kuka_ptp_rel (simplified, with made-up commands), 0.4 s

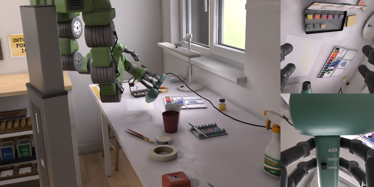R joints -54 7 25 84 67 137 72, 491 16 153, 63 -55 -56, 27 82 -50, 29, tips 19 -22 146, 18 23 146, -18 23 146, -18 -22 146. L joints 37 -3 62 70 149 151 -89, 517 381 208, 43 -27 -86, 89 -3 45, 109, tips 19 63 147, 18 -62 147, -18 -63 146, -18 63 147. Torso joints 652. Base. Camera -527 -1574 649, 48 84 -27, 86 -51 -5

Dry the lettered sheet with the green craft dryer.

R: PTP_REL {A1 -0.32, A2 3.74, A3 -1.35, A4 -3.56, A5 0.67, A6 -0.62, A7 1.66}
R: GRIP(14.2)
L: GRIP(109.0)
